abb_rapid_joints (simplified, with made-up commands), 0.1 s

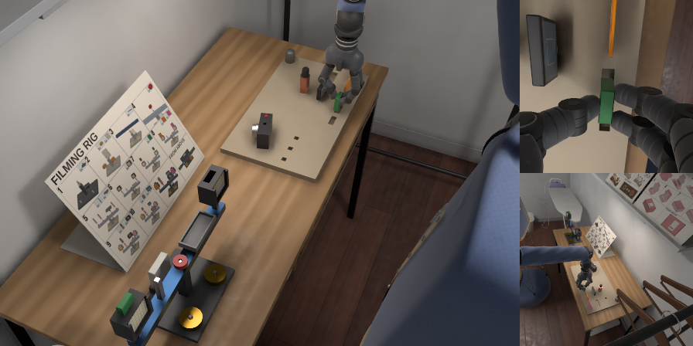R joints 109 68 -126 103 -71 2 -72, 673 -574 82, 0 -1 -100, -97 -26 0, 8, tips 0 -16 176, 15 15 177, -15 14 178. Torso joints 717. Base. Camera 21 590 1156, 43 -52 -73, -77 -64 0
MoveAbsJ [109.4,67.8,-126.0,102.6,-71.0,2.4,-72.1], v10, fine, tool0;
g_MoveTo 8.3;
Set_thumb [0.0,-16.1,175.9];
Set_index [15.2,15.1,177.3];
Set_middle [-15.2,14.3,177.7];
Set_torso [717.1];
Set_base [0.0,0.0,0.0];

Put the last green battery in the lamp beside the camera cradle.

MoveAbsJ [110.3,66.5,-124.1,105.8,-73.4,2.9,-67.7], v300, fine, tool0;
g_MoveTo 0.0;
Set_thumb [0.0,1.7,167.7];
Set_index [15.2,1.8,171.9];
Set_middle [-15.2,-1.1,171.3];
Set_base [-0.1,0.1,0.0];
